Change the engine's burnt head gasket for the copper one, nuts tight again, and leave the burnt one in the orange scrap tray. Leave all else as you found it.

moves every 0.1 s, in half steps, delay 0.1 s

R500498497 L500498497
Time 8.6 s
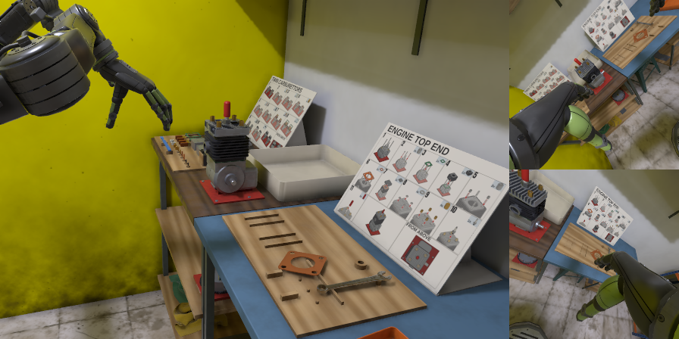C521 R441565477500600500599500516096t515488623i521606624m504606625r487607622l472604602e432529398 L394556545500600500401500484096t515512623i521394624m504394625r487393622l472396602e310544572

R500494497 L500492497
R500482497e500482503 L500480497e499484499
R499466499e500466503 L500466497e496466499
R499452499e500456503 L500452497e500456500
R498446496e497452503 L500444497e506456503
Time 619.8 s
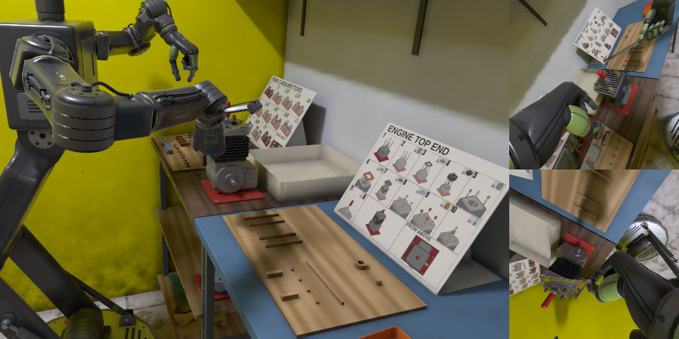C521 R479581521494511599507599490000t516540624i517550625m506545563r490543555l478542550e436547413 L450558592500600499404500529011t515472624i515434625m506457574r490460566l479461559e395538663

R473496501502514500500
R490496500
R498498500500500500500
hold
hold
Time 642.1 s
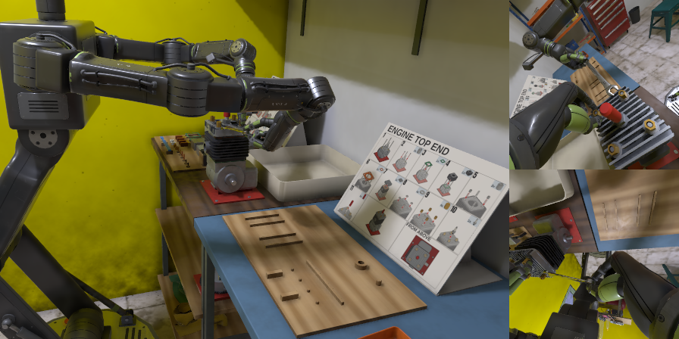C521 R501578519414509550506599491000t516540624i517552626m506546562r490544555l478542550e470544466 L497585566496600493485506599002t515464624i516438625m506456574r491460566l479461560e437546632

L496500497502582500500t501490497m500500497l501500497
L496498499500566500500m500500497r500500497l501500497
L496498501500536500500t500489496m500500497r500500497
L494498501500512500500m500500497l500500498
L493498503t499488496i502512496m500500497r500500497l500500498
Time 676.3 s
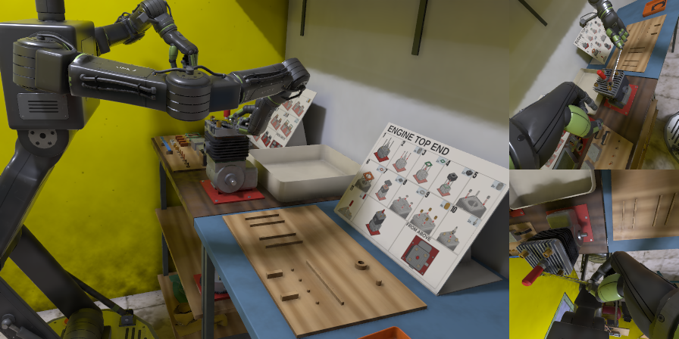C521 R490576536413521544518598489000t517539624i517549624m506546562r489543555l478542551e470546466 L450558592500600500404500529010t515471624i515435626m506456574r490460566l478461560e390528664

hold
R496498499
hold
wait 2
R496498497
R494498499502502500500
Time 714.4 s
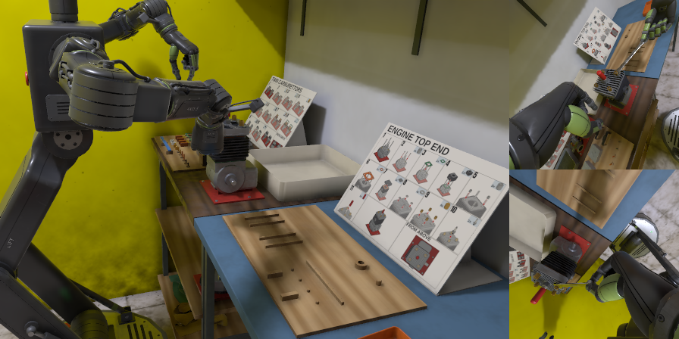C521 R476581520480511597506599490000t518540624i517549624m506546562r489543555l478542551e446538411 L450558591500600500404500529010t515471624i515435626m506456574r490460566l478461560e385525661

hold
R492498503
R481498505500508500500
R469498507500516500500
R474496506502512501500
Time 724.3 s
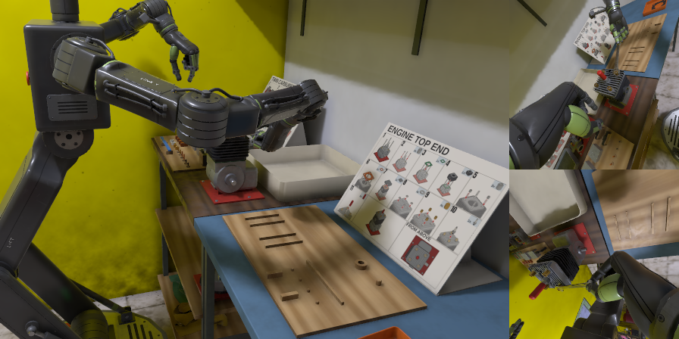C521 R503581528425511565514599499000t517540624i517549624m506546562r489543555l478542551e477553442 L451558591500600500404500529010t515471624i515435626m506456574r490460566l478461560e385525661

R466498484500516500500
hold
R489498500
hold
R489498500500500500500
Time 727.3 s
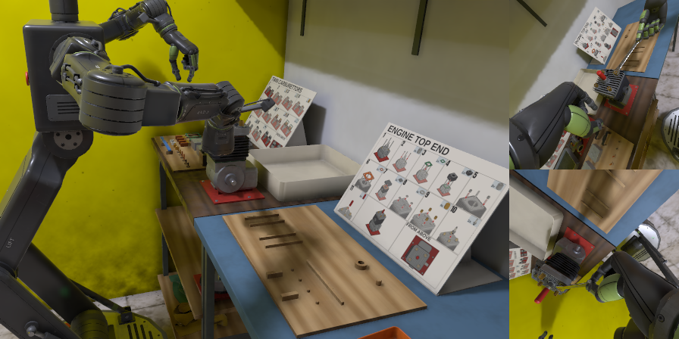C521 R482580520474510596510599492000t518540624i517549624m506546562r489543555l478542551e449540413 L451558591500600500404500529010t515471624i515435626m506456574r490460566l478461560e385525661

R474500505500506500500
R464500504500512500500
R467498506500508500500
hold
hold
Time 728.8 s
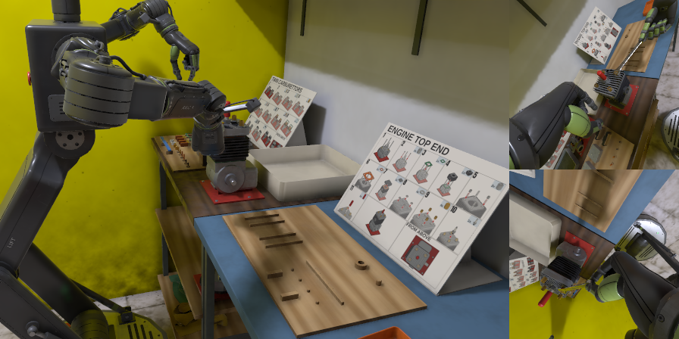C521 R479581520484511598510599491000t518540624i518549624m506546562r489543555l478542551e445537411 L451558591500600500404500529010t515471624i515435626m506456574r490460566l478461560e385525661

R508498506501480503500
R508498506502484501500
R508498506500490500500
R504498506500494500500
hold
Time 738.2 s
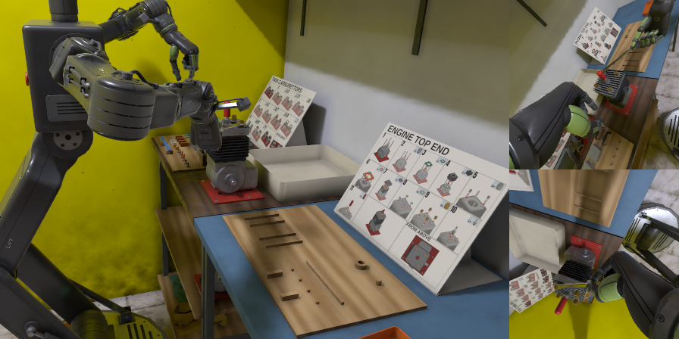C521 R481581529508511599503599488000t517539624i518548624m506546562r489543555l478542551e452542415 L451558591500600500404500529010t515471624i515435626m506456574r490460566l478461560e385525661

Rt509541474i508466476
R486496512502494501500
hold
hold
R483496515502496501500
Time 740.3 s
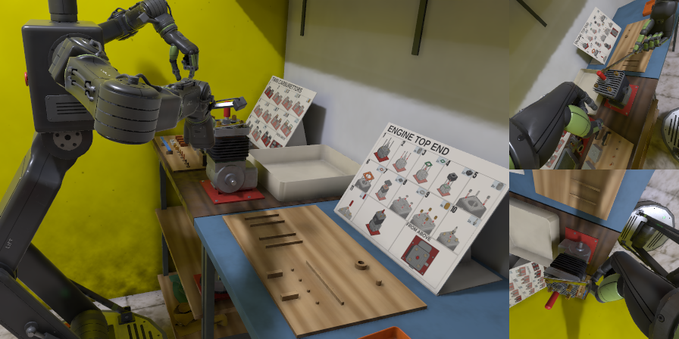C521 R475581532502511599502599489000t518538624i517548624m506546562r489543555l478542551e453543416 L451558591500600500404500529010t515471624i515435626m506456574r490460566l478461560e385525661

R486496518504496502500
R483496521504494502500
R483496519
hold
hold
hold
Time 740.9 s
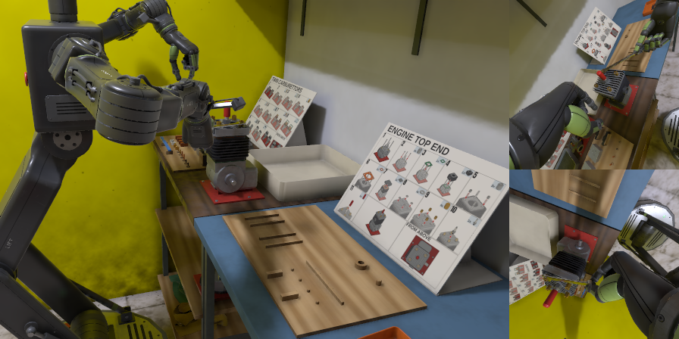C521 R474581533500510599501599490000t518538624i517548624m506546562r489543555l478542551e454544416 L451558591500600500404500529010t515471624i515435626m506456574r490460566l478461560e385525661

R486496518502496501500
R483496521502494501500
R485496520
hold
hold
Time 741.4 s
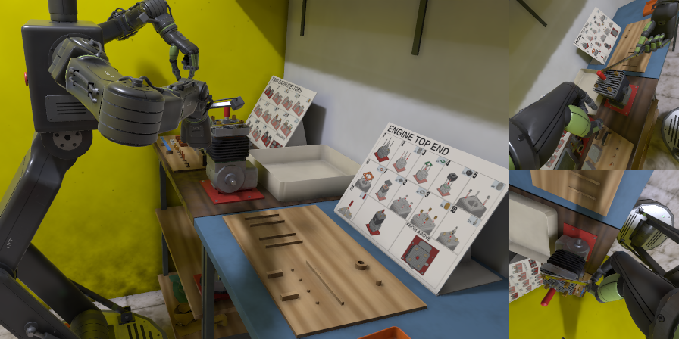C521 R472581534499511599501599490000t518538624i517548624m506546562r489543555l478542551e455544417 L451558591500600500404500529010t515471624i515435626m506456574r490460566l478461560e385525661

R498496510502492501500
R505496504502488501500
R511496500502488501500
R512496496502490501500
R506496490
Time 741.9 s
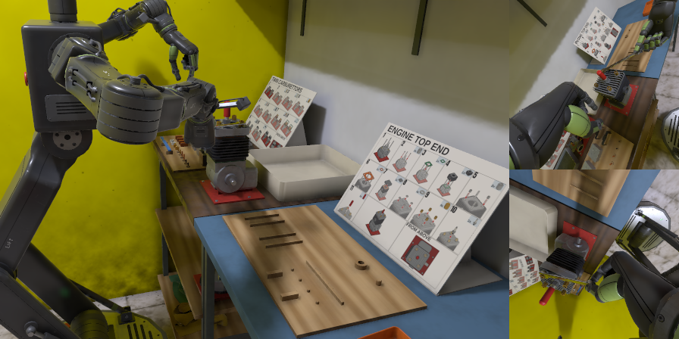C521 R474581533491510599501599490000t518538624i517548624m506546562r489543555l478542551e454544416 L450558591500600500404500529010t515471624i515435626m506456574r490460566l478461560e385525661

R499496482500496500500
R503494473500490500500
R512490466500484500500
R526490468500476500500
R542490472500468500500
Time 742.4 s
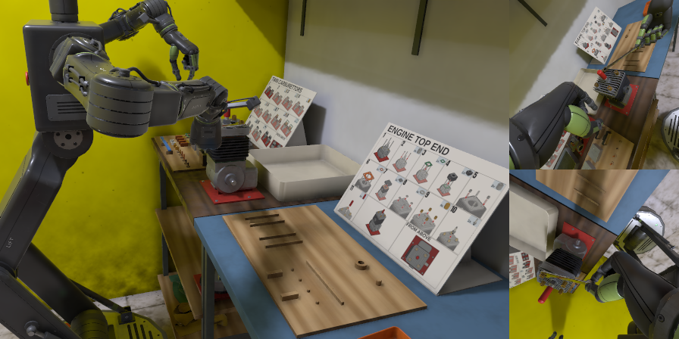C521 R478579526480510597503599490000t520539624i517548624m506546562r489543555l478542551e451541414 L450558592500600500404500529010t515471624i515435626m506456574r490460566l478461560e385525661

R559490479501462498500
R566494486501458498500e557524541
R569496490500458500500t503541474
R566496493500458500500
R561498499500460500500
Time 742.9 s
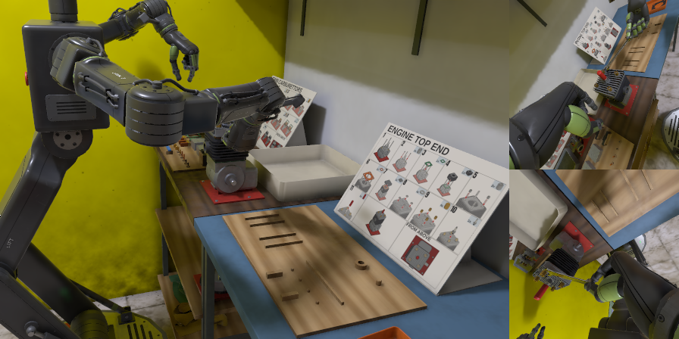C521 R495578521444510583507600493000t521539624i517548624m506546562r489543555l478542551e466548427 L451558591500600500404500529010t515471624i515435626m506456574r490460566l478461560e386525661

R556500506499464497500
R553502513499466497500
R551504519498466499500t501541475i508466477
R548504520498466499500
R543504518499470497500
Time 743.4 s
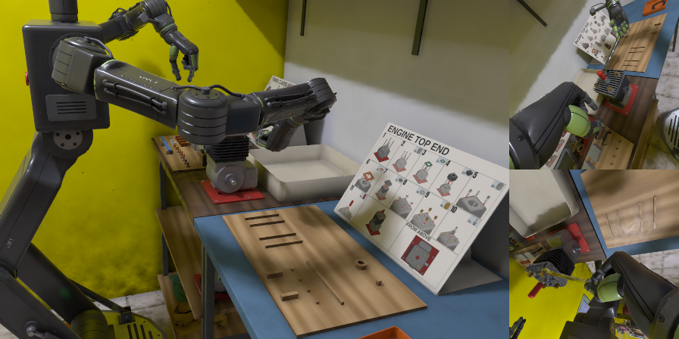C521 R509579523420510559509599496000t521539624i517548624m506546562r489543555l478542551e483551451 L451558591500600500404500529010t515471624i515435626m506456574r490460566l478461560e385525661

R522504509499484497500
R503502503498496499500
hold
hold
hold
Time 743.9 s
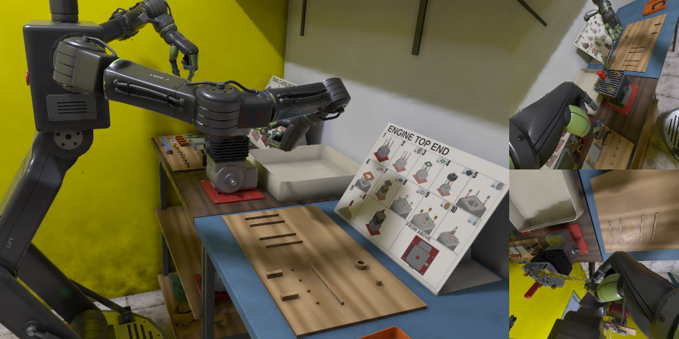C521 R512579525416511553510599496000t521540624i517548624m506546562r489543555l478542551e485551458 L450558591500600500404500529010t515471624i515435626m506456574r490460566l478461560e385525661

hold
Rt500541475i508465476
hold
hold
R496496498506500492500
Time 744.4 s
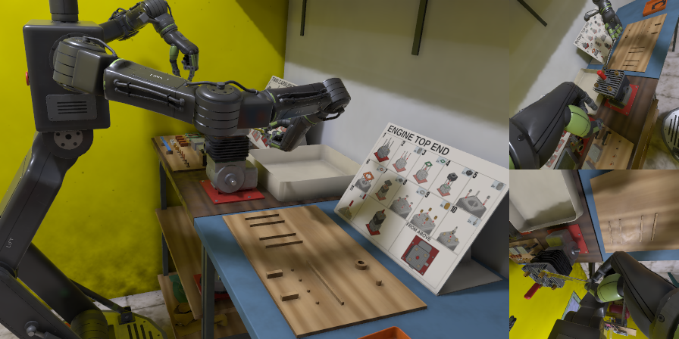C521 R512579525416511553510599496000t521540624i517549624m506546562r489543555l478542551e485551458 L451558591500600500404500529010t515471624i515435626m506456574r490460566l478461560e385525661

R497494497513500484500
R495494496517500481500
R495496496516500483500
hold
R498496499503502497500
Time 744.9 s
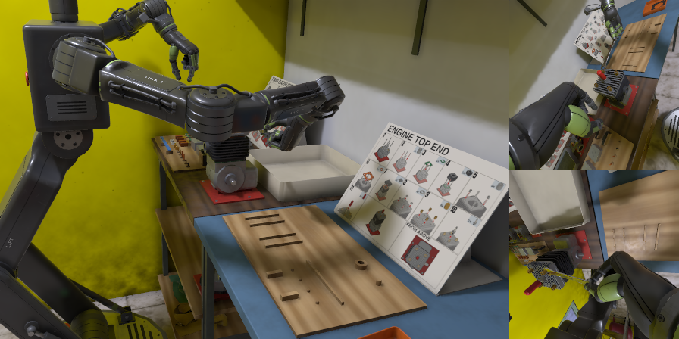C521 R512579524418516555524597507000t521540624i517549624m506546562r489543555l478542551e482552451 L450558591500600500404500529010t515471624i515435626m506456574r490460566l478461560e385525661

hold
Rt499540475i508464475
hold
hold
hold
R496500500503498499500
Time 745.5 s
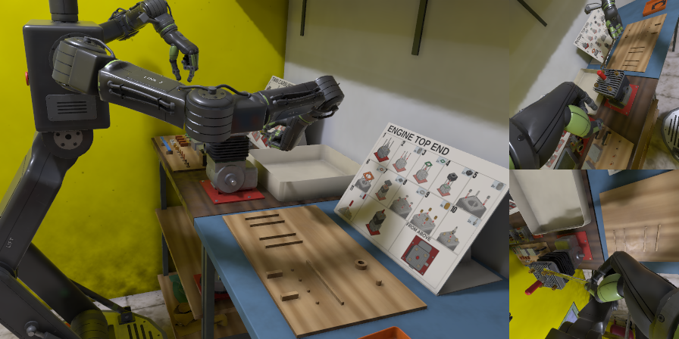C521 R512579524418516555524597507000t521539623i517549624m506546562r489543555l478542551e482552450 L451558591500600500404500529010t515471624i515435626m506456574r490460566l478461560e385525661

R494502504503496497500
R493502506t498540476
R494500504
R494498504
R494496504
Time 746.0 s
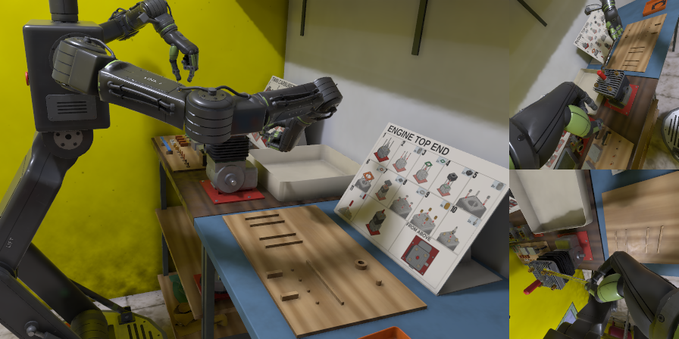C521 R511580525417516554525596509000t520539624i517549624m506546562r489543555l478542551e482553451 L451558591500600500404500529010t515471624i515435626m506456574r490460566l478461560e385525661

R494496504
hold
R497498503
Rt497540475i508464474
hold
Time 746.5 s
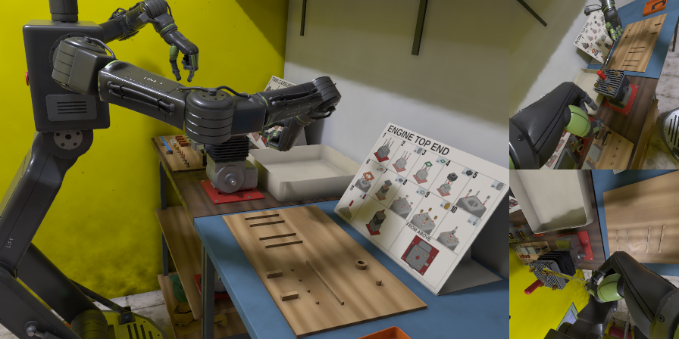C521 R510580526417516554525596509000t520539624i517549624m506546562r489543555l478542551e482553451 L451558591500600500404500529010t515471624i515435626m506456574r490460566l478461560e385525661

hold
R503498503502498501500
R510500506502496501500
R515500511500492500500
R519498512500488500500
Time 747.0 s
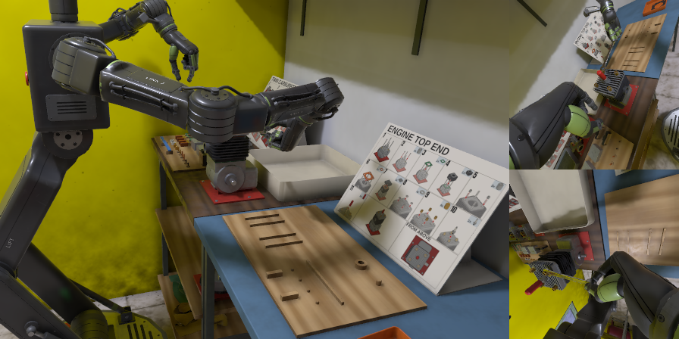C521 R513580527416516551524596510000t520539623i517548624m506546562r489543555l478542551e484553455 L451558591500600500404500529010t515471624i515435626m506456574r490460566l478461560e385525661

R518498514500484500500t496540476
R514498512501484498500
R509498510501490498500
R503496508500494500500
R497496503
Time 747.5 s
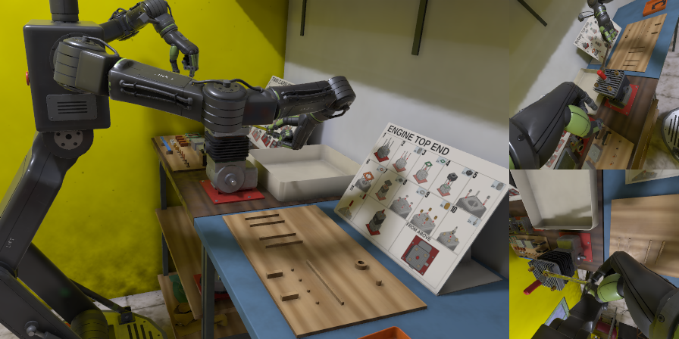C521 R517580530410516541523596513000t519539624i517548624m506546562r489543555l478542551e488551467 L451558591500600500404500529010t515471624i515435626m506456574r490460566l478461560e385525661

R495496502
R495498502
hold
hold
hold
R495496502502498501500
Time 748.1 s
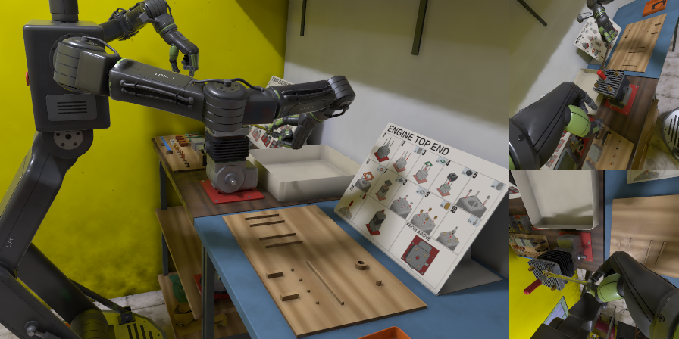C521 R516580530410516541523596513000t519539624i517548624m506546562r489543555l478542551e488551467 L451558591500600500404500529010t515471624i515435626m506456574r490460566l478461560e385525661

R492496503
R491496505
R490498504
R490498502
Re502494501
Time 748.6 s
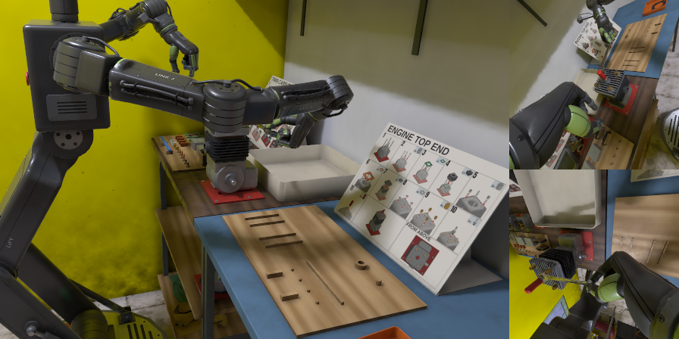C521 R515580531410516540523596514000t517539624i517548624m506546562r489543555l478542551e488551467 L450558591500600500404500529010t515471624i515435626m506456574r490460566l478461560e385525661

hold
hold
R497498501
hold
R496496498498500499500
R495492487491506505500
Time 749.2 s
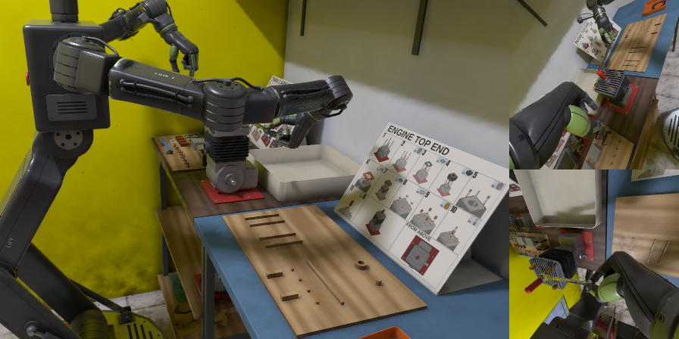C521 R515580531410516540523596513000t517539624i517548624m506546562r489543555l478542551e488550466 L451558591500600500404500529010t515471624i515435626m506456574r490460566l478461560e385525661

R494488478486512512500
R492488473484516513500
R492490473484518513500
R489502478488516508500
R487512484495512502500
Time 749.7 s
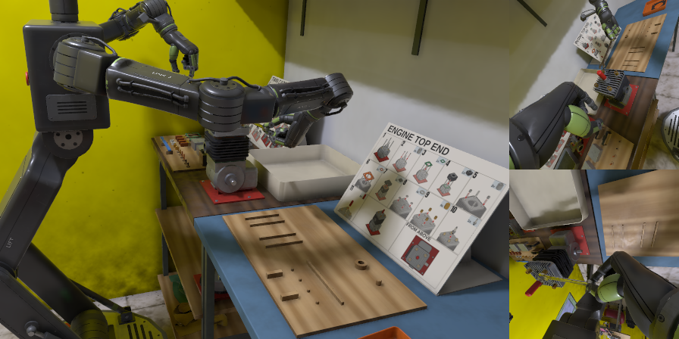C521 R513579526415513551514599497000t517539624i517548624m506546562r489543555l478542551e486550460 L450558591500600500404500529010t515471624i515435626m506456574r490460566l478461560e385525661

R489508489497508501500
R495502496
hold
hold
hold
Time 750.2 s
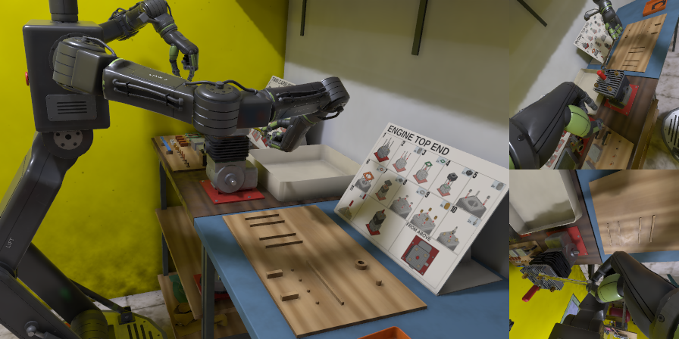C521 R512580524417514553513599495000t517539624i517548624m506546562r489543555l478542551e485551457 L451558591500600500404500529010t515471624i515435626m506456574r490460566l478461560e385525661

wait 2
R494498500
R488500502500502500500
R490500502
R492498503
R494498504
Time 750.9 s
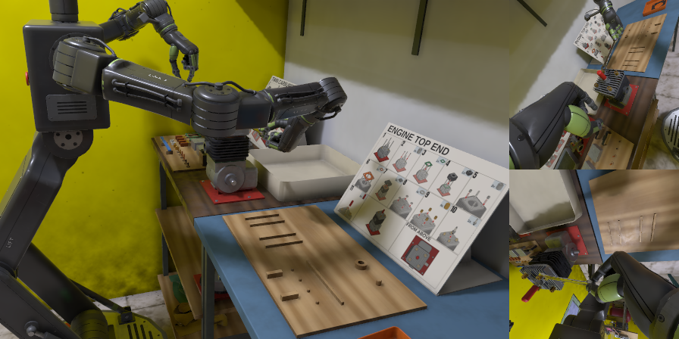C521 R511580525417514554513599495000t517539624i517548624m506546562r489543555l478542551e484551455 L451558591500600500404500529010t515471624i515435626m506456574r490460566l478461560e385525661

R496498505
R496498505
R494498504
hold
hold
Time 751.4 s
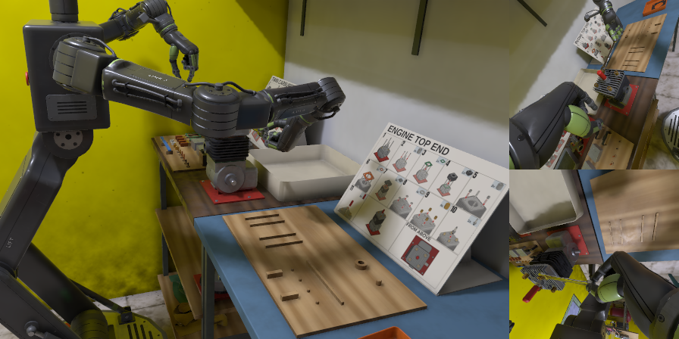C521 R510581526417514554513599495000t517539624i517548624m506546562r489543555l478542551e484551456 L451558591500600500404500529010t515471624i515435626m506456574r490460566l478461560e385525661

hold
R503498503
R510498506500496500500
R515498511500492500500
R516498513500488500500
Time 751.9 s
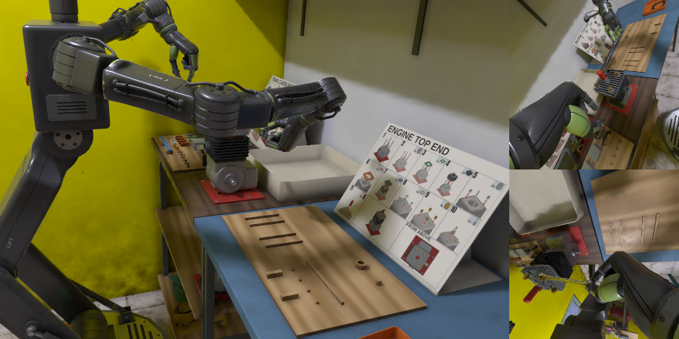C521 R512581527416514552513599495000t517539624i517548624m506546562r489543555l478542551e486551460 L450558591500600500404500529010t515471624i515435626m506456574r490460566l478461560e385525661

R518498514500486500500
R516498513500486500500
R509496510501488498500
R501498507501492498500
R497498503
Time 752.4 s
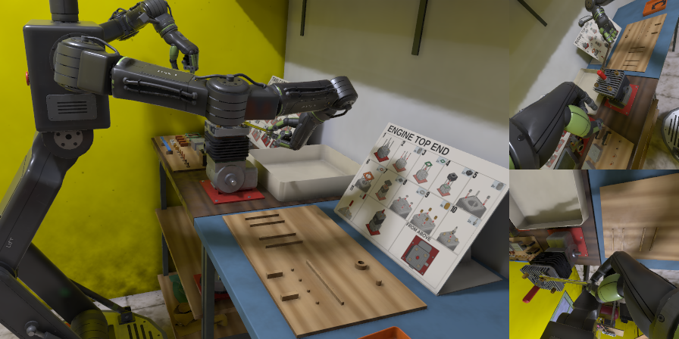C521 R517581530410514542514599496000t517539624i517548624m506546562r489543555l478542551e489549473 L451558592500600500404500529010t515471624i515435626m506456574r490460566l478461560e385525661

R495498502
hold
hold
R495496502
R491496505500498500500
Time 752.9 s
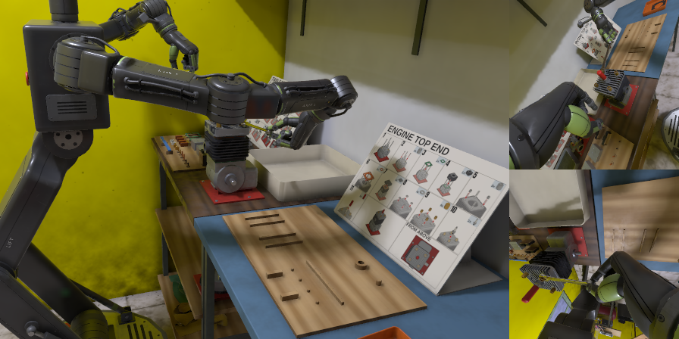C521 R516581531410514541514599497000t517539624i517548624m506546562r489543555l478542551e489549473 L451558591500600500404500529010t515471624i515435626m506456574r490460566l478461560e385525661

R491496505t500541475i507465475
R490498504
hold
R494496504502500501500
R494496504
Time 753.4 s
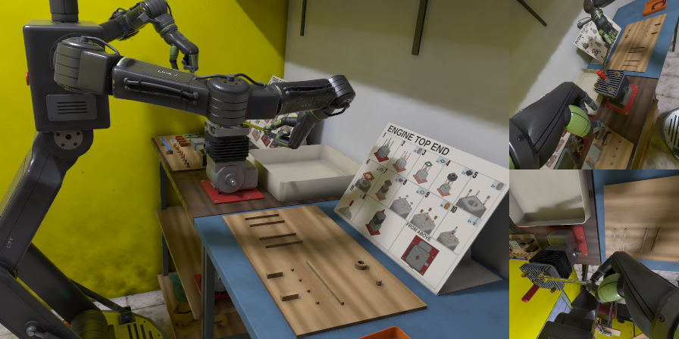C521 R515581531410514541514599497000t517539624i517548624m506546562r489543555l478542551e489549472 L451558591500600500404500529010t515471624i515435626m506456574r490460566l478461560e385525661

hold
hold
R483496495500510500500
R470496490500520500500
R475496492
R486496498502504501500
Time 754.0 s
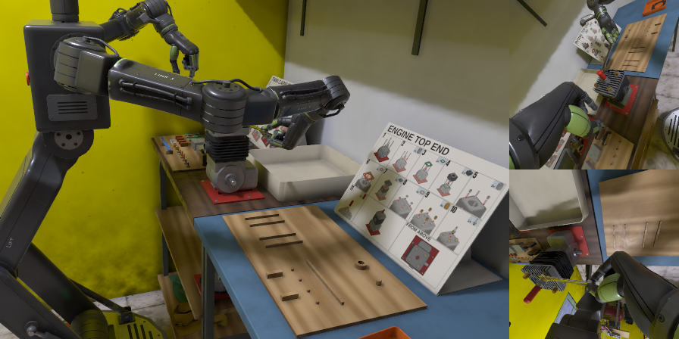C521 R512581530414514549514599495000t517539624i518548624m506546562r489543555l478542551e487551463 L451558591500600500404500529010t515471624i515435626m506456574r490460566l478461560e385525661

hold
hold
R483498499500504500500
R476498495500510500500e490500468
R478498495
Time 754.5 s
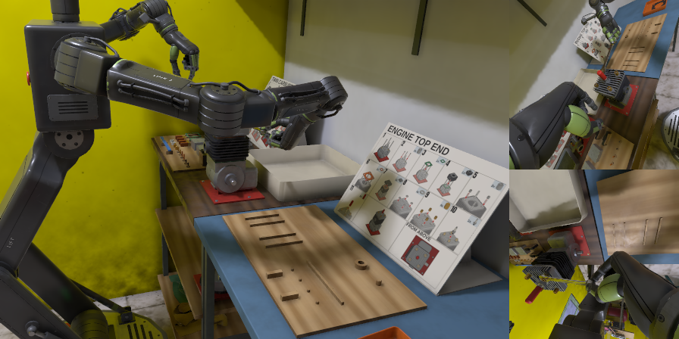C521 R511581529416514553513599495000t517539624i518548624m506546562r489543555l478542551e486551458 L451558591500600500404500529010t515471624i515435626m506456574r490460566l478461560e385525661

R483496499
hold
hold
R481498499500504500500
R474498496502510501500
